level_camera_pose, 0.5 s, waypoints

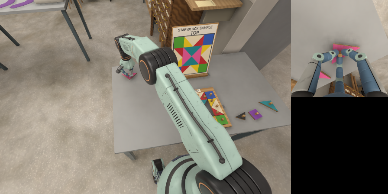R -111 696 583, 1 100 0, -48 1 88, 8, tips 0 -11 147, 12 7 148, -10 6 148. Base. Head -8 60. Camera 722, 0 87 50, 100 0 0
R472674396501600500452501588008t500500500i500500500m500500500 B500500500 E500500

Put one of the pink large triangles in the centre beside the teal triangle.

R474663395501600500452501588000t500511493i485491490m515491490 B500501500
